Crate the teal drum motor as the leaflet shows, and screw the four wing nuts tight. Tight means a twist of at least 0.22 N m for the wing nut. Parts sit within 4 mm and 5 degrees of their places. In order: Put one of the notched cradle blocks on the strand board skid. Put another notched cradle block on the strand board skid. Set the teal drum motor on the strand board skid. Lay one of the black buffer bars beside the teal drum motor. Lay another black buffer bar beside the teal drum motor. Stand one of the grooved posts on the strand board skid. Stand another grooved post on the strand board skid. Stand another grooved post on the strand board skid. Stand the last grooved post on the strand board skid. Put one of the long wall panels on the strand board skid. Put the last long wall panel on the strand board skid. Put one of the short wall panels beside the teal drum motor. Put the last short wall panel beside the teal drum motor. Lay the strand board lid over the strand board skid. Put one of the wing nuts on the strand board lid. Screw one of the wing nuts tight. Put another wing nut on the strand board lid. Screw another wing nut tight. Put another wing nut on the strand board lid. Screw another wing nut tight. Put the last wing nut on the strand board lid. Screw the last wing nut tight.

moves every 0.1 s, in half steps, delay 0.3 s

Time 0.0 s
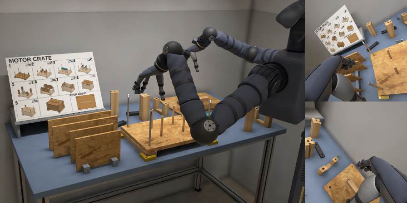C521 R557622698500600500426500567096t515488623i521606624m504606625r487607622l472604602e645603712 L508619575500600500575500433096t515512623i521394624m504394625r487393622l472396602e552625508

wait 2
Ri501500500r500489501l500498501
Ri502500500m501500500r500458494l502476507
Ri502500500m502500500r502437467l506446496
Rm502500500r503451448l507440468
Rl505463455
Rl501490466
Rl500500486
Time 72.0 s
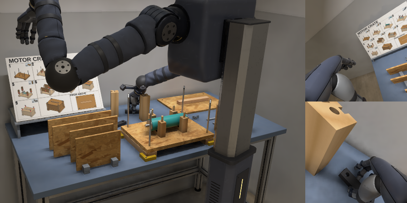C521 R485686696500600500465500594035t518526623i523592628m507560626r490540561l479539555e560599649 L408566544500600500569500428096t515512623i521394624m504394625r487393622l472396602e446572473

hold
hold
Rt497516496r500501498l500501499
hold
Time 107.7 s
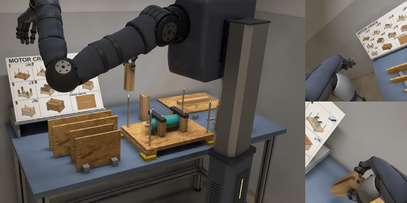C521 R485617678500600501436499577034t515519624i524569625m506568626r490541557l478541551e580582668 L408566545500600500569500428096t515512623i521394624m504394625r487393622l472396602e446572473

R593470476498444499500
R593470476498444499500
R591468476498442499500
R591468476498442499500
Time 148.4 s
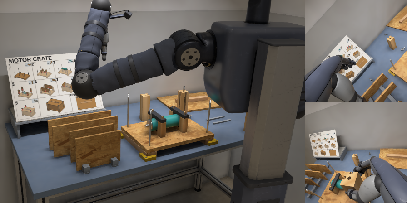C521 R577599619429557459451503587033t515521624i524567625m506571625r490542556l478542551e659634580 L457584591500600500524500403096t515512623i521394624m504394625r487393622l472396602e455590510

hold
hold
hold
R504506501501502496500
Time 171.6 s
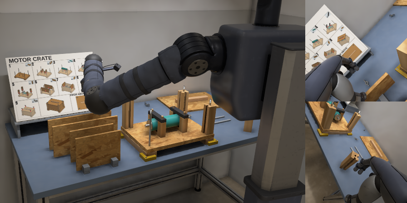C521 R660640641501600499410501544062t515508625i524585625m506585625r490540566l479539560e704609560 L440640603500600499533499406058t515490625i524417626m506417625r490460566l479461560e465603503

R501504504 L500502506 B500500536
R504502501500500500500 L503500503 B500500517
L504498501
R505500497 L504498501
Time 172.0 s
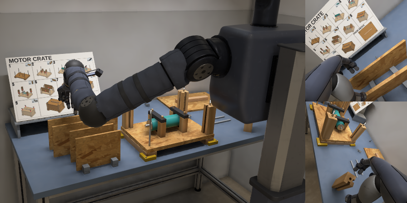C521 R637639649501600500404501528062t515508625i524585625m506585625r490540566l479539560e693609576 L425640577501600499547499412058t515490625i524417626m506417625r490460566l479461560e466603482

hold
hold
R498498499
hold
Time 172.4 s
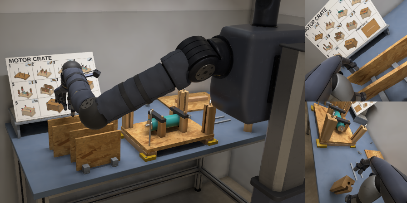C521 R637640649501600500404501528062t515508625i524585625m506585625r490540566l479539560e693609576 L426640576501600499548499412058t515490625i524417626m506417625r490460566l479461560e466603482

L500498500
hold
hold
R496514507500502500500
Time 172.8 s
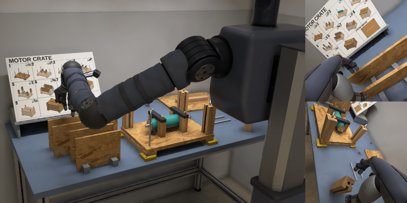C521 R637639649501600500404501528062t515508625i524585625m506585625r490540566l479539560e693609576 L425640576501600499548499412058t515490625i524417626m506417625r490460566l479461560e466603482

R490528514
R489532515499504502500
R491528514
R493518508502502501500
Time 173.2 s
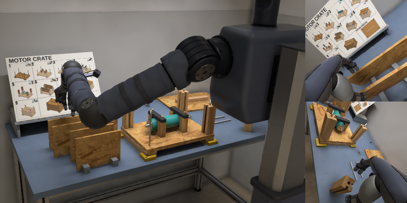C521 R636642650501600500404501529062t515508625i524585625m506585625r490540566l479539560e692610577 L426640576501600499548499412058t515490625i524417626m506417625r490460566l479461560e466603482

hold
hold
hold
R501516498
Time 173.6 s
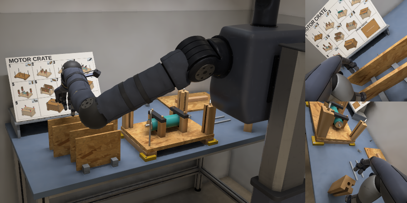C521 R635646653500600500405500531062t515508625i524585625m506585625r490540566l479539560e690612577 L426640577501600499548499412058t515490625i524417626m506417625r490460566l479461560e466603482

R501534498
R501542498
R500540500
R500538500500498500500
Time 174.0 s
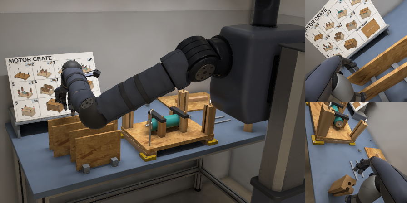C521 R635650652500600500405500531062t515508625i524585625m506585625r490540566l479539560e689613576 L425640576501600499548499412058t515490625i524417626m506417625r490460566l479461560e466603482

R500532500
R500518500
R501506498
hold
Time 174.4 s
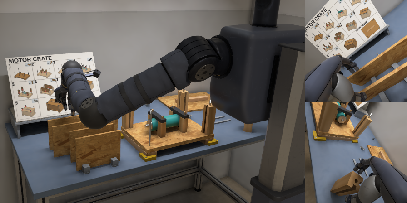C521 R635658652500600500405500530062t515508625i524585625m506585625r490540566l479539560e688615575 L425640576501600499548499412058t515490625i524417626m506417625r490460566l479461560e466603482

R500500500
Rt500504500i500495500m500496500
Rt500505500i500494500m500495500
Rm500495500
Rt500504500i500495500m500495500
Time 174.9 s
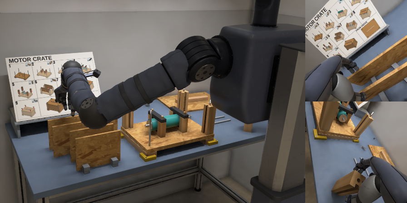C521 R635659652500600500405500530062t515508625i524585625m506585625r490540566l479539560e687616575 L426640576501600499548499412058t515490625i524417626m506417625r490460566l479461560e466603482

Rt500504500i500495500m500495500
Rt500504500i500495500m500496500
Rt500504500i500495500m500496500
Rt500504500i500495500m500496500
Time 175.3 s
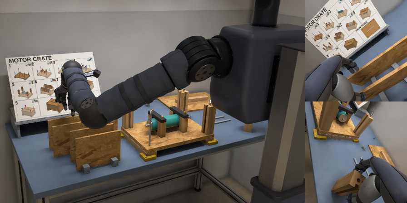C521 R635659652500600500405500530049t515514625i524578625m506578625r490540566l479539560e687616575 L426640576501600499548499412058t515490625i524417626m506417625r490460566l479461560e466603482

Rt500504500i500495500m500496500
Rt500505500i500495500m500496500
Rt500505500i500498500m500496500
Rt500500499i499501500m500496500
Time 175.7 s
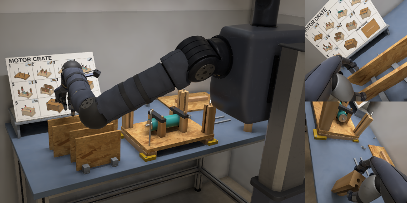C521 R635659652500600500405500530039t515518625i524572625m506573625r490540566l479539560e687616575 L425640577501600499548499412058t515490625i524417626m506417625r490460566l479461560e466603482

Rt500505499i499497500m500499500
Rt501514497i499493498m500496498r500500498l500500498
Rt501522495i499489497m500492497r500500497
Rt502522494i499489497m500490496l501500497
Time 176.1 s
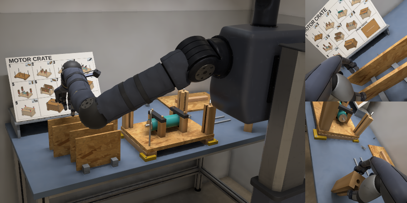C521 R635659652500600500405500530036t515519624i524571625m506570625r490540566l479539560e687616575 L425640576501600499548499412058t515490625i524417626m506417625r490460566l479461560e466603482

R500494500t502521495m500491497r500500497
R500472500t502519495i499490498m500491497r500500497l501501497
R500446500i499490498
R500426500r500500497l500500498
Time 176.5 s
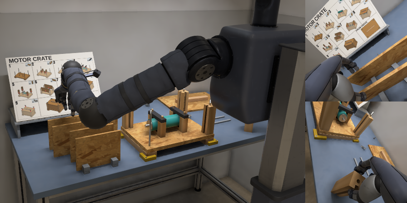C521 R635659652500600500405500530027t515526623i524567625m506568624r490540563l479539557e687616575 L426640577501600499548499412058t515490625i524417626m506417625r490460566l479461560e466603482

R500416500l500500498
R500412500r500501497l500500498
R500412500
R500412500i498490497r499501498l500501498
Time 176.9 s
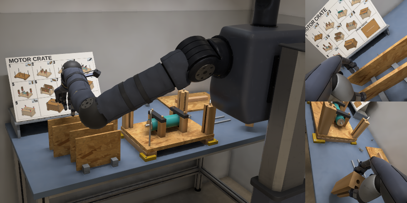C521 R635646652500600500405500530026t515526623i524567625m507568624r491540560l479540554e691611578 L426640577501600499548499412058t515490625i524417626m506417625r490460566l479461560e466603482

R500412500
R493412496
R482414490498498499500r500502499l500501499
R459424477498492499500
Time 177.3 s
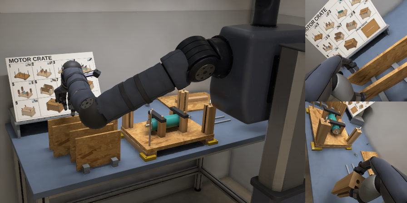C521 R635627652500600501405500530026t515526623i524567625m507568624r490541557l479540552e693603583 L426640577501600499548499412058t515490625i524417626m506417625r490460566l479461560e466603482

R436436463500488500500
R417458451499484502500
R406474444499482502500e465508533
R401484440499482502500e453516536
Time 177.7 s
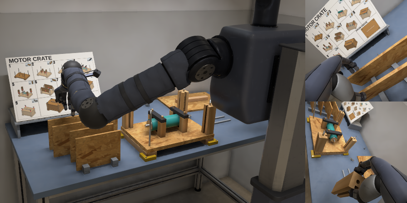C521 R628610649501600500404501526026t515526624i523567625m507568624r490543556l478542551e693597590 L426640577501600499548499412058t515490625i524417626m506417625r490460566l479461560e466603482

R401486442500482500500e446516540
R401486442500482500500e436516543
R399484440499482502500e428518543
R399484440499482502500e418516542
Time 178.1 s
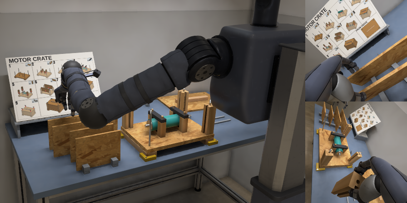C521 R608604636500600500401500513026t515526623i523567625m507568624r490543556l478542551e683599598 L426640577501600499548499412058t515490625i524417626m506417625r490460566l479461560e466603482

R401484440499480502500e410514539
R401484440499480502500
R401486442499482502500
R401486442499482502500
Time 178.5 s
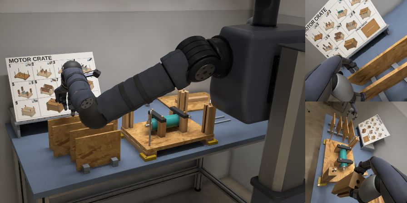C521 R586601624501600500400501499026t515526623i523567625m507568624r490543556l478542551e665602607 L425640577501600499548499412058t515490625i524417626m506417625r490460566l479461560e466603482

R401484440500482500500
R401484440500482500500
R401484440499482502500
R401484440499482502500
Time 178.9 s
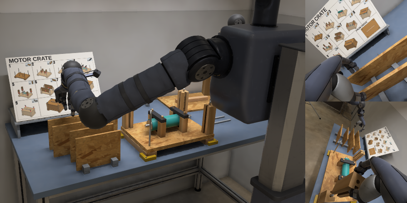C521 R564598611500600500401500485026t515526623i523567625m507568624r490543556l478542551e643602613 L425640577501600499548499412058t515490625i524417626m506417625r490460566l479461560e466603482

R401484440499482502500
R401484440499482502500
R401484440501480503500e420448502
R401486440501480503500e428436503
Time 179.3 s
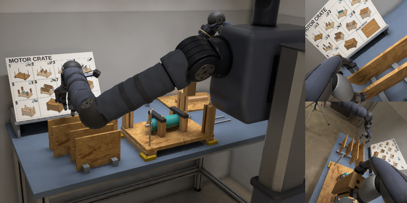C521 R542595598501600499404501472026t515526623i523567625m507568624r490543556l478542551e620598614 L425640577501600499548499412058t515490625i524417626m506417625r490460566l479461560e466603482

R405490443499482502500e421452486
R415508449499484502500
R431528458499488502500
R459544477499494502500
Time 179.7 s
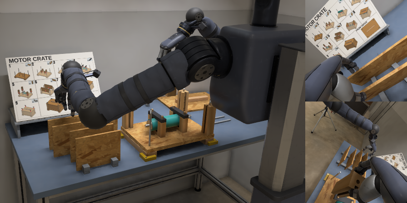C521 R520592585501600500409501458026t515526623i523567625m507568624r490543556l478542551e602587613 L425640577501600499548499412058t515490625i524417626m506417625r490460566l479461560e466603482

R486548491499498502500
R500530500
R503510503
hold
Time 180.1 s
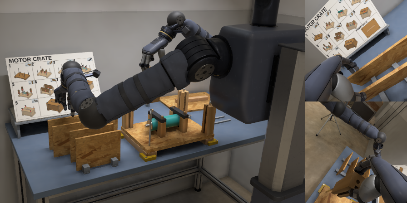C521 R508599577501600500413501451026t515526623i523567625m507568624r490543556l478542551e594590608 L425640576501600499548499412058t515490625i524417626m506417625r490460566l479461560e466603482

hold
R499504497
R497508495498502499500
R497510495496502499500
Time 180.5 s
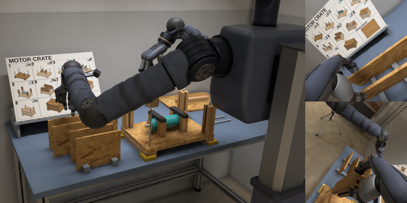C521 R508602577500600500413500451026t515526623i523567625m507568624r490543556l478542551e595591608 L425640577501600499548499412058t515490625i524417626m506417625r490460566l479461560e466603482

R497508497496502499500
R499506497
hold
hold
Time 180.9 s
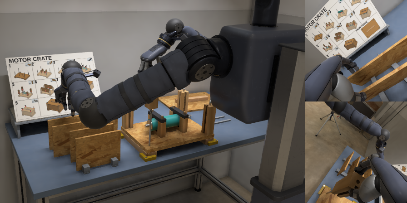C521 R507603576501600498412500452026t515526624i523567625m507568624r490543556l478542551e595592607 L425640577501600499548499412058t515490625i524417626m506417625r490460566l479461560e466603482

hold
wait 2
R500502500501502498500
R500506500
R500508500
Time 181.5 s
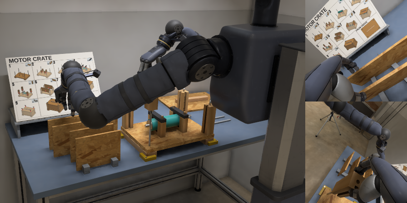C521 R507604576501600497412499452026t515526623i523567625m507568624r490543556l478542551e595592607 L425640576501600499548499412058t515490625i524417626m506417625r490460566l479461560e466603482

R502510501
R502510501
R500510500
R500510500
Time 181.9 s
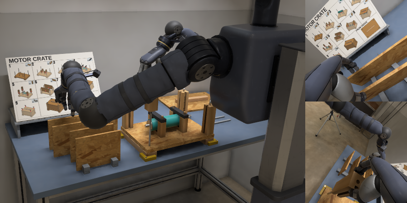C521 R507606576502600498412500453026t515526623i523567625m507568624r490543556l478542551e595593607 L425640576501600499548499412058t515490625i524417626m506417625r490460566l479461560e466603482

R501508498
R503508499
R502508501
R500508500
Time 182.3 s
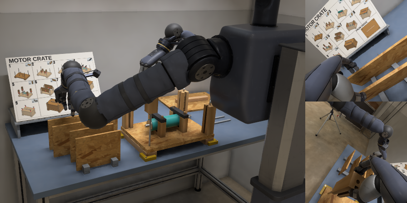C521 R507608576502600498412500453026t515526623i523567625m507568624r490543556l478542551e596594606 L425640576501600499548499412058t515490625i524417626m506417625r490460566l479461560e466603482

R500508500
R500510500
R502510501
hold
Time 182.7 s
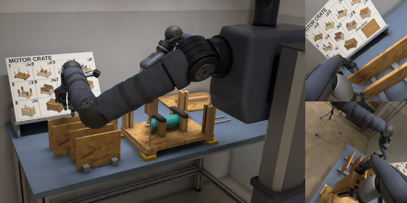C521 R507610576502600498412500453026t515526623i523567625m507568624r490543556l478542551e596595606 L425640577501600499548499412058t515490625i524417626m506417625r490460566l479461560e466603482

hold
hold
R501516498
R501536498
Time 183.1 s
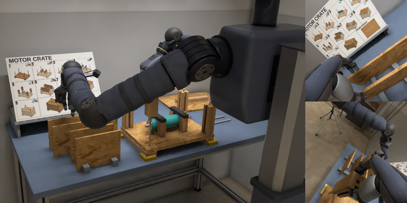C521 R507612576502600498412500453026t515526623i523567625m507568624r490543556l478542551e597596606 L425640577501600499548499412058t515490625i524417626m506417625r490460566l479461560e466603482

R500544500
R500546500
R501554498
R501562498
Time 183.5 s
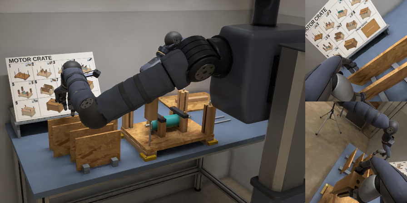C521 R507618576502600498412500453026t515526623i523567625m507568624r490543556l478542551e598599605 L425640576501600499548499412058t515490625i524417626m506417625r490460566l479461560e466603482

R500566500
R502568501
R502570501
R502566501
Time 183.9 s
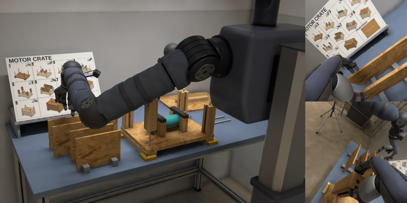C521 R507631576502600498412500453026t515526623i523567625m507568624r490543556l478542551e601605602 L425640576501600499548499412058t515490625i524417626m506417625r490460566l479461560e466603482

R500552500
R501536498
R500518500
hold
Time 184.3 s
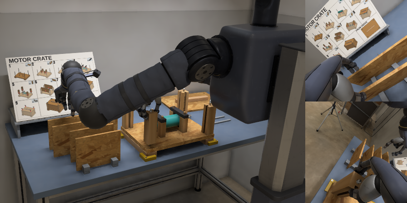C521 R507645576502600498412500453026t515526623i523567625m507568624r490543556l478542551e604611599 L425640577501600499548499412058t515490625i524417626m506417625r490460566l479461560e466603482

Ri500490497m499492498
hold
R500502500t501514496i499493498m499494498 L501502504t500496500i500504500m500504500
Rt500505499i499498499m500498499 L506506523t500488500i500511500m500512500
R500502500500498500500t500499500i499501500m501501500 L514510544i500512500m500512500
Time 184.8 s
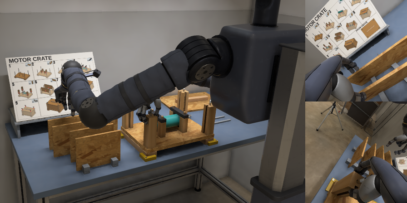C521 R507647576502600498412500453026t515526624i524567625m506568624r490543556l478542551e604612599 L426640576501600499548499412058t515490625i524417626m506417625r490460566l479461560e466603482

Rt500498500i500502500m501502500 L521516567500498500500t500490500i500506500m500505500
R502502501500500500500t500497500i500503500m500503500 L523520580t500497500i500504500m500504500
Rt500496500i500504500m500505500 L520516571t500501500m500501500
Rt500485501i500513501m500512501r500500503l500499504 L516512551501498503500t501495499i500505499m500505499r500500499l500500499
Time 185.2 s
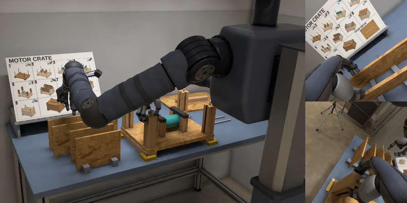C521 R507647576501600498412500452028t515525623i524568625m507569625r490543556l478542551e604612599 L427641583501600499548499412036t515479625i524428626m506428625r490460566l479461560e468605491

R500500500t500479501i500514501m500513501r500499504l500499503 L509506526t500499500i500501500m500501500r500499500
Rt500477500i500511500m499510500r500498507l501498505 Lt500499500r500500501
Rt500476500r500499504l500500503 Lr500500501
R505496504t500489500r500501503l500500503 Li500499500l500500501
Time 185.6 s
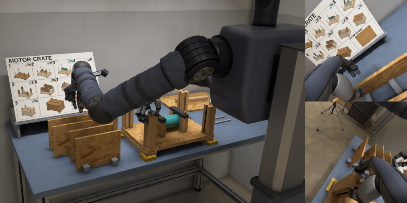C521 R507647576501600498412500453040t515522623i524578626m507578625r490543558l478541553e604612599 L431645597500600500549499413029t515476624i524432625m506431625r490460566l479461559e470607501

R502472501t500503500m500501500r500500502l500500502
R499446497t500508500
R499426497t500507500l500500501
R503420503500502500500r500499501l500500501
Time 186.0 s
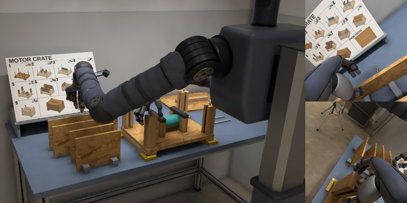C521 R507646576502600498412500453070t515500624i524585625m506585625r490542563l478540557e604611599 L432645597500600500549500413030t515476624i524431626m506431625r490460566l478461560e470607501

R528436525500510500500r500499501
R553460552500520500500r500499501
R570486570500528500500r500500501l501499501
R580502579501532498500
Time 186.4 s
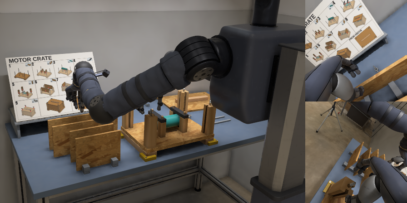C521 R508631577501600498411500454063t515507624i524585625m506585625r490541565l478540558e604606604 L431645597500600500549500413030t515476624i524431626m506431625r490460566l478461560e470607501

R583510582501534498500
R582510580501534498500
R582512580501534498500
R581510582502534501500
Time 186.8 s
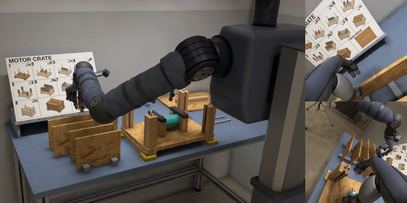C521 R524628592501600498403500474062t515508624i524585625m506585625r490540566l479539559e623607609 L432645597500600500549500413030t515476624i524431626m506431625r490460566l478461560e470607501

R581510582500534500500
R582510580501532498500
R582510580501532498500
R582510580502534501500
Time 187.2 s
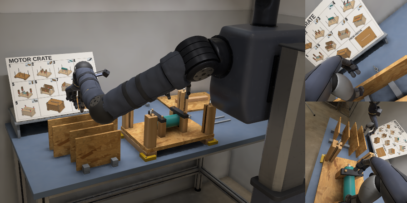C521 R542631610500600499400500500062t515508624i524585625m506585625r490540566l479539559e643608610 L431645597500600500549500413030t515476624i524431626m506431625r490460566l478461560e470607501

R581510582502534501500
R583510582501534498500e568476490
R583510582501534498500
R582510580500534500500
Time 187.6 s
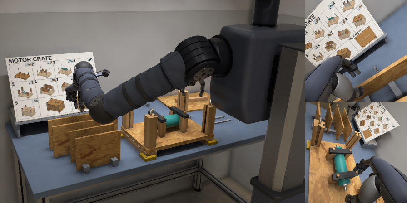C521 R560633628500600499403500525062t515508624i524585625m506585625r490540566l479539559e660605607 L431645597500600500549500413030t515476624i524431626m506431625r490460566l478461560e470607501

R582510580500534500500
R581510582503532499500
R581510582503532499500
R582510580500534500500
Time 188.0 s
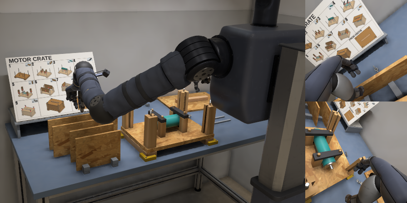C521 R578635646500600499413500549062t515508624i524585625m506585625r490540566l479539559e673600604 L431645597500600500549500413030t515476624i524431626m506431625r490460566l478461560e470607501

R582510580500534500500
R582510580503534499500
R580508579503534499500
R577508576502532501500
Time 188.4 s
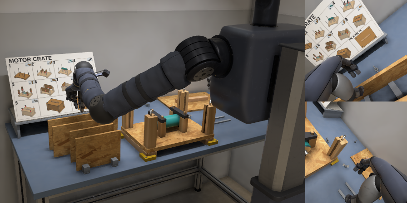C521 R596637663500600499428500569062t515508624i524585625m506585625r490540566l479539559e679597602 L431645597500600500549500413030t515476624i524431626m506431625r490460566l478461560e470607501

R562506563502526501500
R545504543500518500500
R523502522501510498500
hold
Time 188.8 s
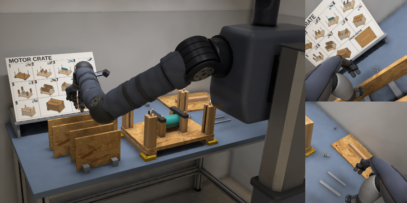C521 R613639680499600500447500585062t515508624i524585625m506585625r490540566l479539559e681595602 L431645597500600500549500413030t515476624i524431626m506431625r490460566l478461560e470607501

hold
hold
L501518498
L501536496
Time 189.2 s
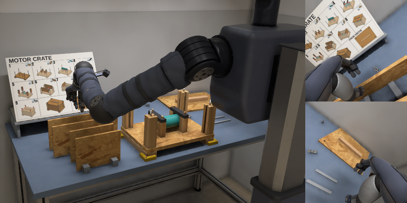C521 R617639685500600500453500588062t515508624i524585625m506585625r490540566l479539559e680595602 L431645597500600500549500413030t515476624i524431626m506431625r490460566l478461560e470607501

L501544496
L501542498
R500500500 L502540501
L502534501
